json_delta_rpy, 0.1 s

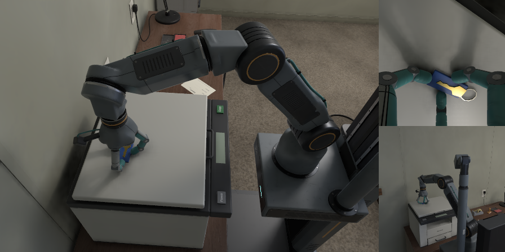R 606 157 324, 0 0 -100, -3 -100 0, 36, tips 0 -27 132, 23 12 132, -22 12 132. Camera 420 573 960, 2 -64 -76, -100 -6 2

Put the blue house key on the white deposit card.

{"arm": {"position": {"x": 0.0, "y": -0.1, "z": 5.2}, "grip": 0.14}}
